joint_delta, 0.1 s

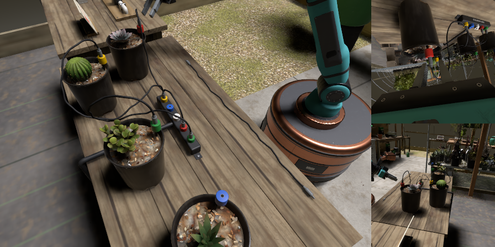R joints 41 26 72 60 73 -89, 862 -456 249, 72 47 -51, -55 83 -1, 28. Camera 1134 459 685, -27 -57 -78, -90 44 -1

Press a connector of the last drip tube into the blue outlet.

R502498448323608520500
